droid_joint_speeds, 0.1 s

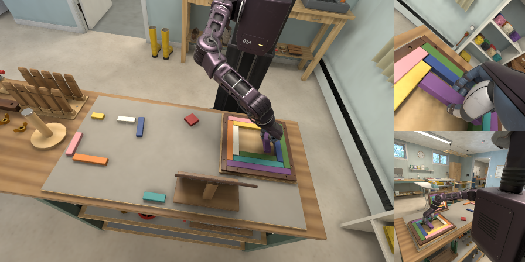R joints 83 3 -100 67 116 -50 -47, 480 164 65, -3 0 -100, -17 99 1, 18, tips 12 23 105, 20 54 106, 5 55 105, -8 35 47, -18 35 43. Torso joints 647. Base. Camera 984 -17 665, -58 -12 -81, -32 94 9

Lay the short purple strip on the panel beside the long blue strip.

[-0.09, -0.06, 0.02, -0.16, 0.03, -0.10, -0.13, 0.96, 0.000, 0.000, 0.000, 0.000, 0.000, 0.000, 0.000, 0.000, 0.000, 0.000, 0.000, 0.000, 0.000, 0.000, 0.000, 0.000, 0.000, 0.000, 0.00]
